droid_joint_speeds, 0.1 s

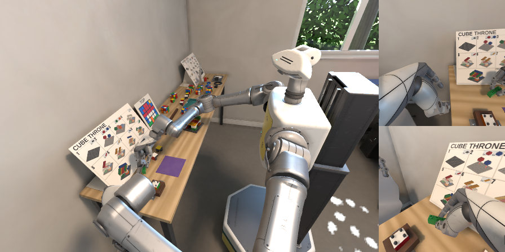R joints 73 19 -69 87 51 -48 76, 668 222 77, -18 50 -85, 92 39 3, 1, tips 17 38 133, 17 62 135, 7 47 71, -11 45 62. L joints 17 86 -6 99 -93 55 -135, 599 431 163, 16 -47 -87, -94 -34 1, 25, tips 14 -22 134, 16 -79 136, 7 -47 80, -11 -43 71. Torso joints 546. Base. Camera 225 706 711, 29 -77 -56, -95 -31 -7

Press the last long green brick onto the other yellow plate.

[0.12, 0.45, 0.14, 0.38, 0.63, -0.02, -0.49, 1.00, 0.000, 0.000, 0.000, 0.000, 0.000, 0.000, 0.000, 0.005, -0.010, 0.000, 0.000, 0.000, 0.01, 0.00, 0.00, 0.00, 0.00, 0.00, 0.00, 0.76, 0.000, 0.000, 0.000, 0.000, 0.000, 0.000, 0.000, 0.000, 0.000, 0.000, 0.000, 0.000, -0.001, 0.000, 0.000, 0.00]
